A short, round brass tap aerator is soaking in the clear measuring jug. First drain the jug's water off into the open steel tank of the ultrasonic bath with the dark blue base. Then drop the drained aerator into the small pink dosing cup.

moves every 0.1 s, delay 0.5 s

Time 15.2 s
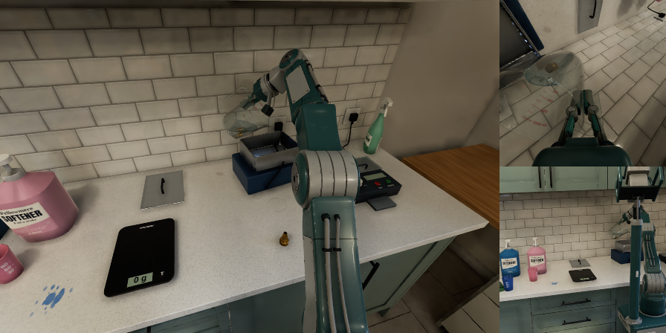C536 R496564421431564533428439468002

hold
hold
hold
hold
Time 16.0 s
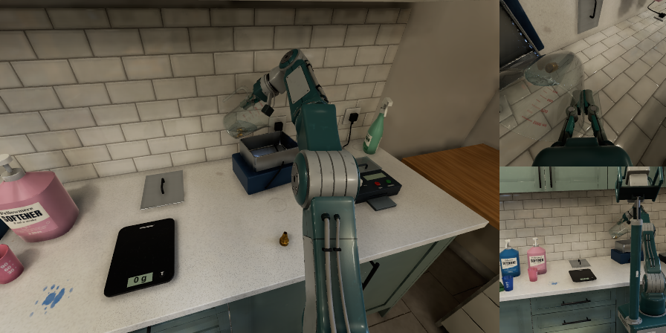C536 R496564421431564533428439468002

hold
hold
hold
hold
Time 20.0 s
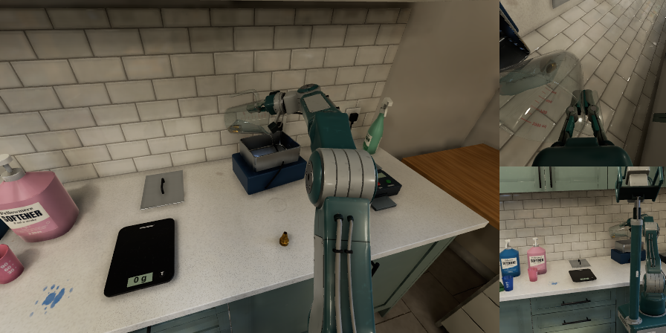C536 R501570426413529539454422457002

R508496495503500508500
R508496496503500508500
R507496496503500507500
R505497497503500505500
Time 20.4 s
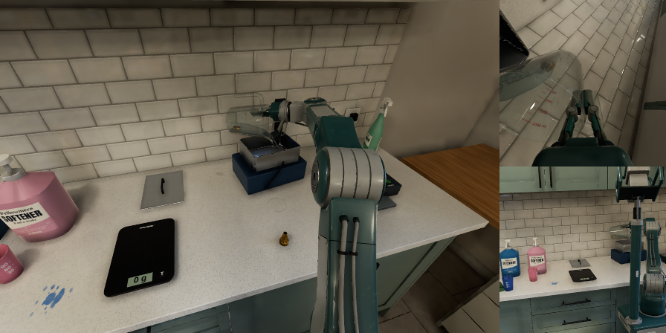C536 R504572425410517541463420453002

R503498498502500503500
hold
hold
hold
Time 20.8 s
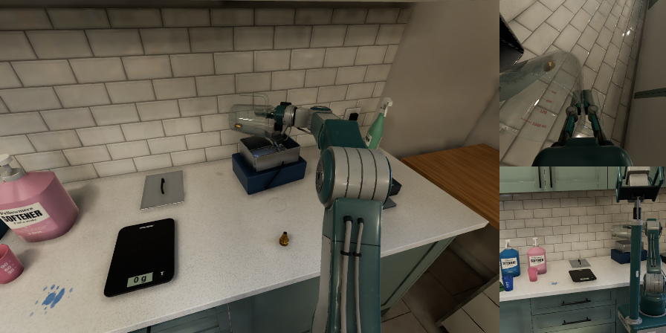C536 R508571424409505541473418449002

hold
hold
hold
hold
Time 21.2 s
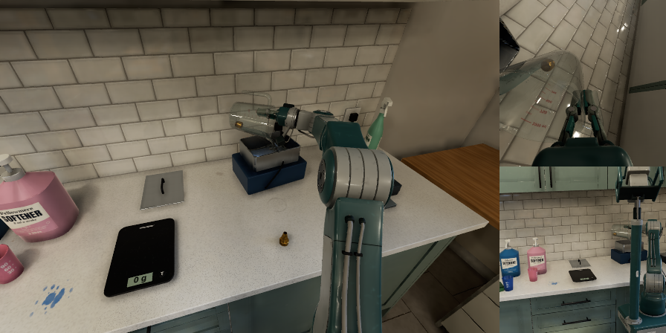C536 R509571423409499541477418447002

hold
hold
hold
hold
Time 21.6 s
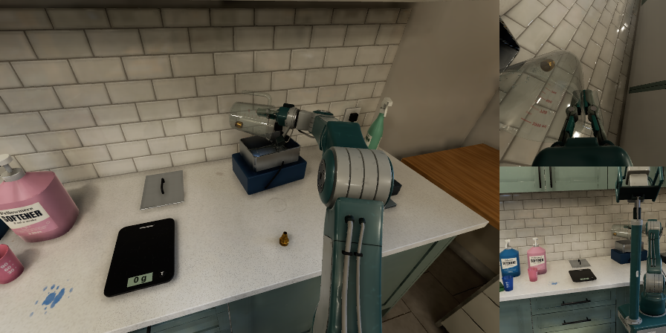C536 R509571423409500541477418447002

hold
hold
hold
hold
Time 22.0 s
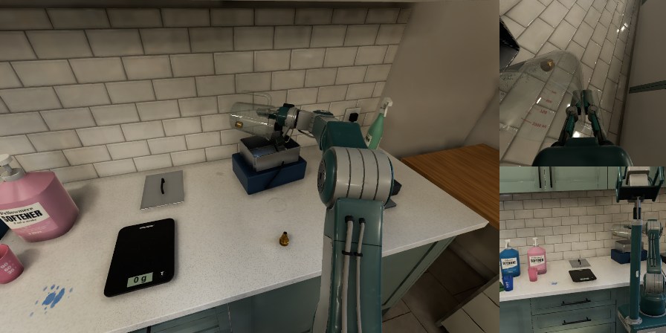C536 R509571423409500541477418447002

hold
hold
hold
hold
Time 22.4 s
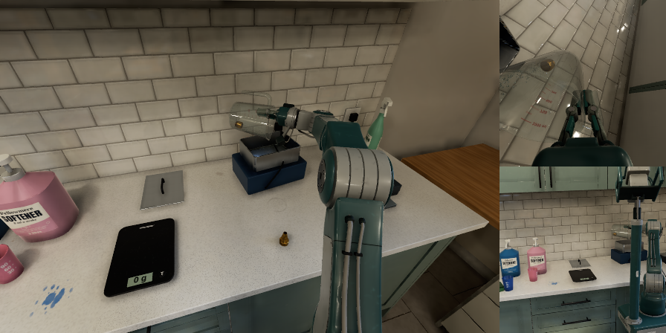C536 R509571423409500541477418447002

hold
hold
hold
hold
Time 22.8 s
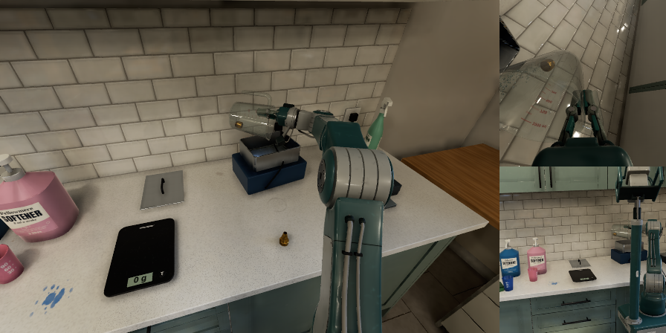C536 R509571423409500541477418447002

hold
hold
hold
hold
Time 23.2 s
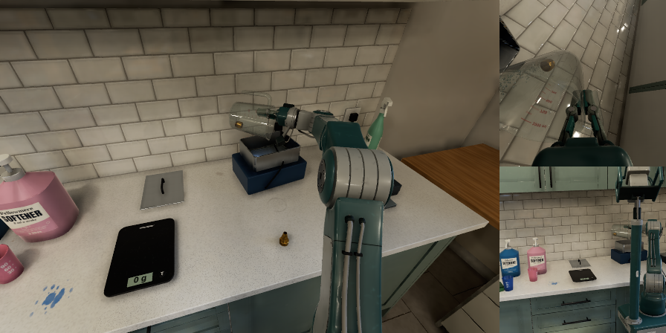C536 R509571423409500541477418447002

hold
hold
hold
hold
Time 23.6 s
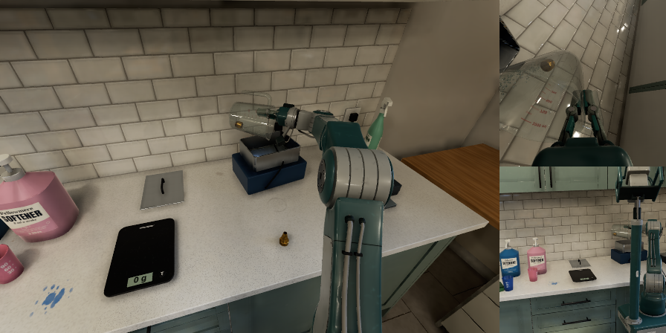C536 R509571423409500541477418447002

hold
hold
hold
hold
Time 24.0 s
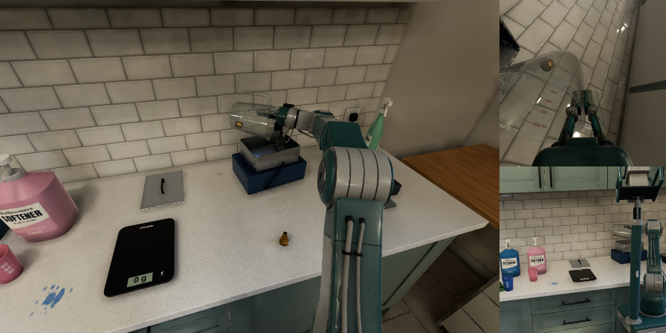C536 R509571423409500541477418447002

hold
hold
hold
hold
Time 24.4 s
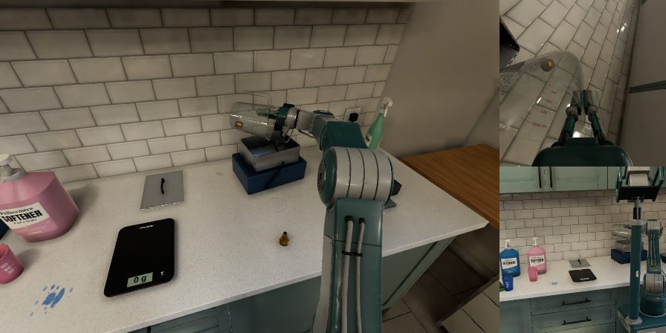C536 R509571423409500541477418447002

hold
hold
hold
hold
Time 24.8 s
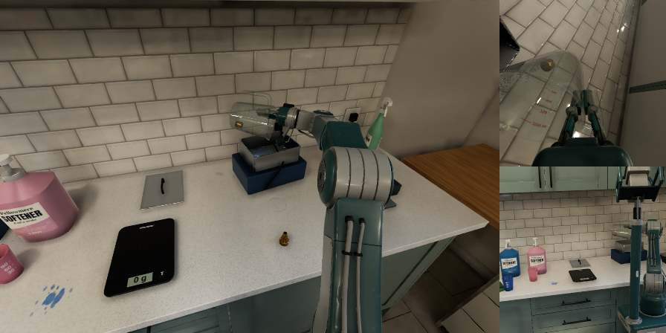C536 R509571423409500541477418447002

hold
hold
hold
hold
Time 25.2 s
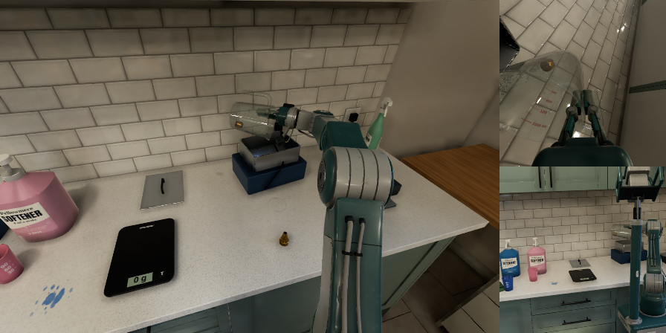C536 R509571423409500541477418447002

hold
hold
hold
hold
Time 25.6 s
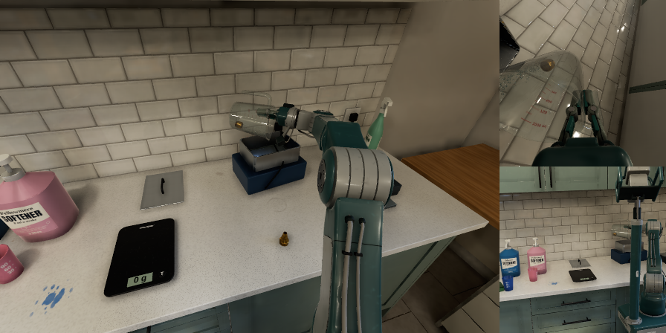C536 R509571423409500541477418447002

hold
hold
hold
hold
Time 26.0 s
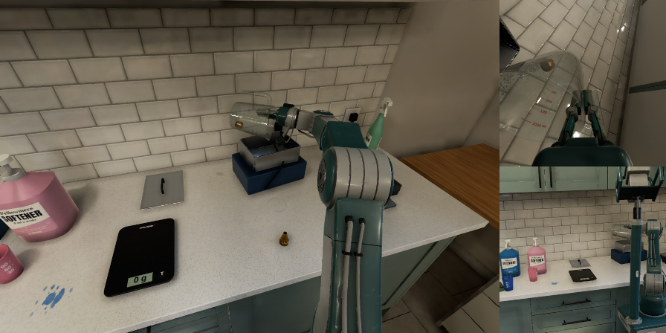C536 R509571423409500541477418447002

hold
hold
hold
hold
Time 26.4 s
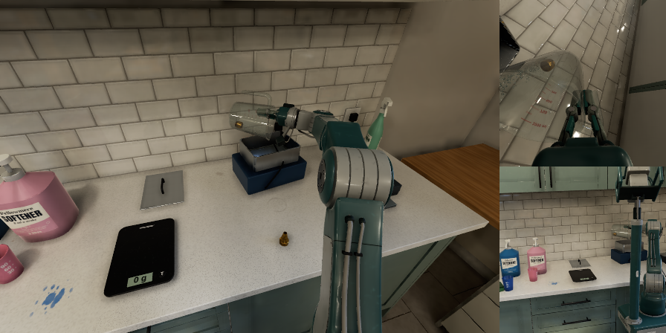C536 R509571423409500541477418447002

hold
hold
hold
R496495493500499500500
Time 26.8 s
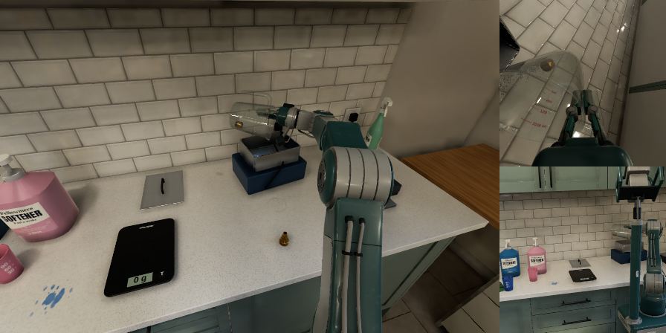C536 R509571423409500541477418447002

R491493487500498500500
R482490478500496499500
R474490470499494497500
R467490464499493494500
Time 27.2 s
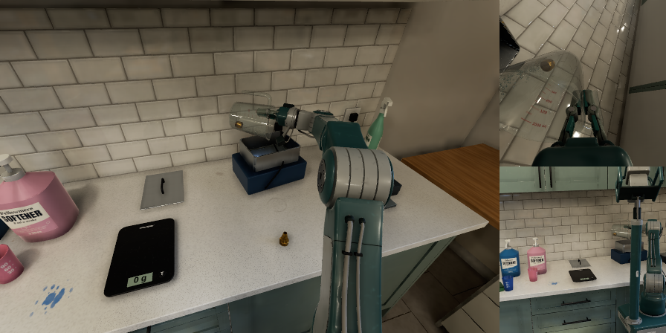C536 R509571423409500541477418447002

R464493462499492493500
R462497462498491492500
R460499462498491493500
R459501463499491495500
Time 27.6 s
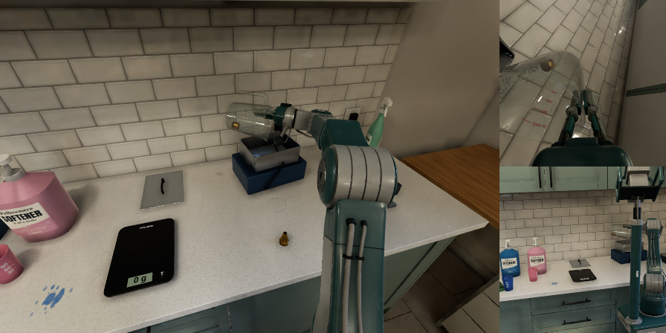C536 R505570418408501538478418447002

R460503464500491497500
R461505465500492498500
R460505465500492499500
R459505464500492500500
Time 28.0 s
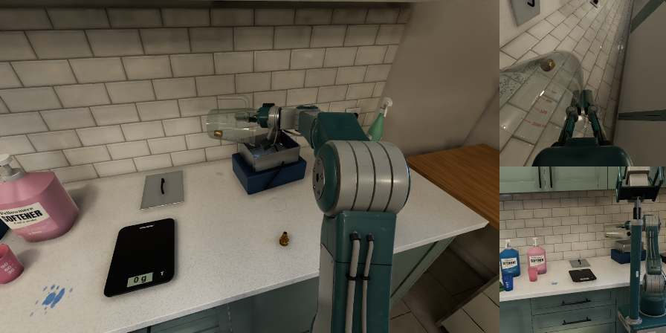C536 R490568403405511527475419447002

R460505464500493500500
R461504465501494500500
R461505465501494500500
R460505465500494500500
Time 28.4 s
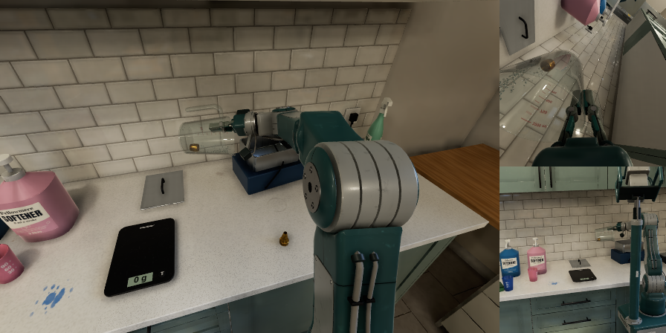C536 R472570387403517515477420445002

R461505465500494500500
R461505465500494500500
R461505466500494500500
R461505466500494500500
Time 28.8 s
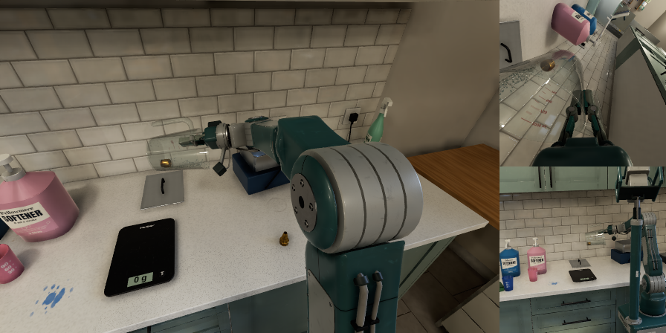C536 R454573372402518505482420443002

R461505465501494500500
R462505465501494500500
R462505465500494500500
R461505465500494500500
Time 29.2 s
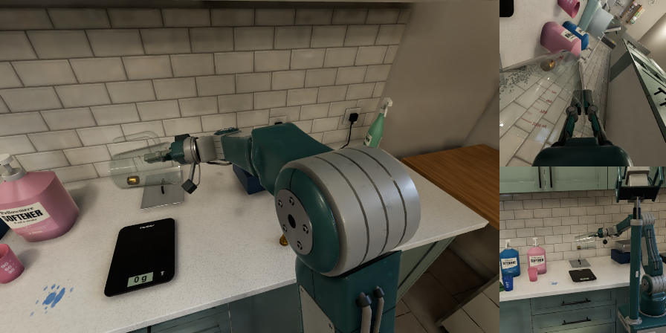C536 R436576357402519496487420442002

R462504466500495500500
R461505465500495501500
R461505466500496501500
R461505466500496502500
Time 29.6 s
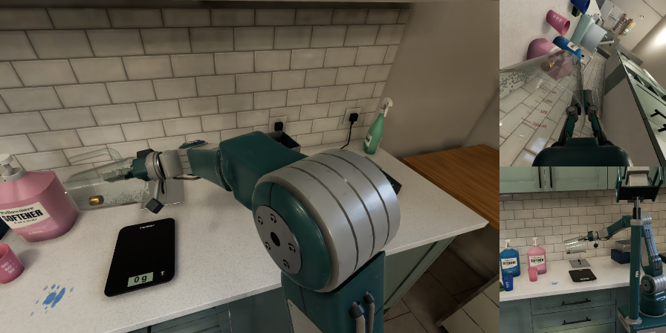C536 R419579342403519488492420440002

R462504466499496504500
R461504466499496506500
R460505466498496507500
R458505469498496507500
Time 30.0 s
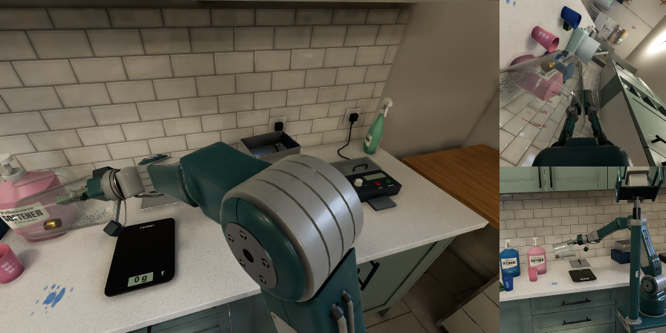C536 R401582327404520479496420440002

R457505473498495507500
R454505478498496506500
R452506485499497504500
R451505495499498503500
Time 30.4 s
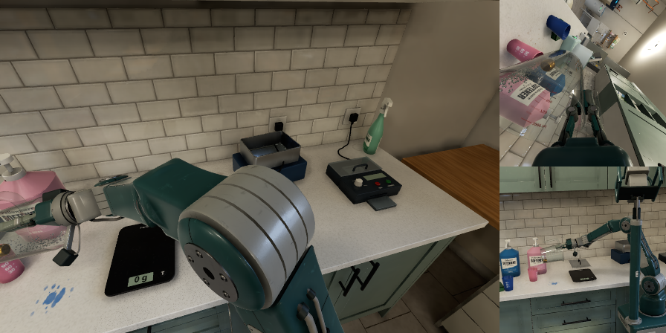C536 R384585313405515473504419441002

R455504504499499502500
R463503509
R471502512
R477500515500501501500
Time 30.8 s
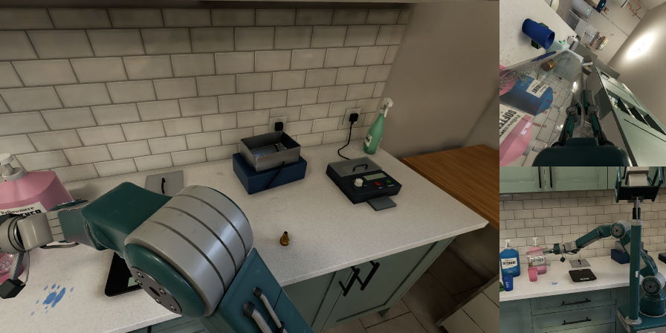C536 R365587302406506466515418444002

R480500515500502501500
R484499513
R489499510
R495498506
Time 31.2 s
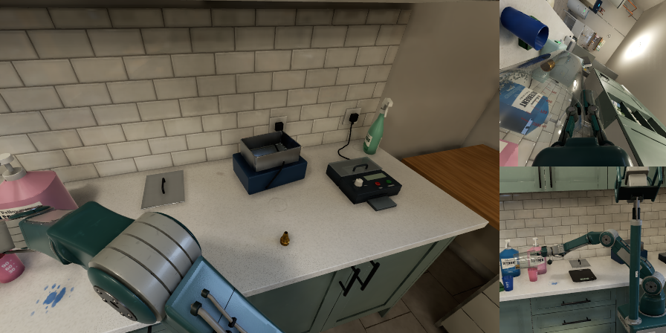C536 R346590302407504463518418446002

hold
hold
R502497500
hold
